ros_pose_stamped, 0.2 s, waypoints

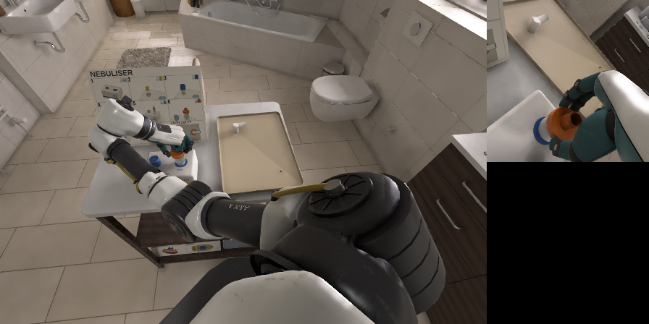R 532 -260 143, 0 0 -100, -39 -92 0, 39, tips 16 19 124, 24 72 125, 7 73 125, -11 42 56, -22 41 51. Base. Head -47 52. Camera 45 -58 700, 42 -45 -79, -73 -68 0
pose: {position: {x: 0.5318, y: -0.2597, z: 0.1435}, orientation: {x: 0.980, y: -0.199, z: 0.000, w: 0.001}}
gripper: {position: 0.0388}
thumb: {thumb_x: 0.0160, thumb_y: 0.0186, thumb_z: 0.1244}
index: {index_x: 0.0243, index_y: 0.0719, index_z: 0.1251}
middle: {middle_x: 0.0065, middle_y: 0.0729, middle_z: 0.1250}
ring: {ring_x: -0.0105, ring_y: 0.0425, ring_z: 0.0563}
little: {little_x: -0.0219, little_y: 0.0414, little_z: 0.0507}
base: {forward: 0.0000, left: 0.0000, turn_left: 0.000}
head: {pan: -0.820, tilt: 0.906}

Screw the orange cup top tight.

pose: {position: {x: 0.5313, y: -0.2594, z: 0.1434}, orientation: {x: 0.981, y: -0.193, z: 0.000, w: 0.001}}
gripper: {position: 0.0249}
thumb: {thumb_x: 0.0158, thumb_y: 0.0211, thumb_z: 0.1239}
index: {index_x: 0.0238, index_y: 0.0710, index_z: 0.1246}
middle: {middle_x: 0.0066, middle_y: 0.0719, middle_z: 0.1245}
ring: {ring_x: -0.0098, ring_y: 0.0419, ring_z: 0.0566}
little: {little_x: -0.0211, little_y: 0.0406, little_z: 0.0511}
base: {forward: 0.0001, left: 0.0002, turn_left: 0.001}
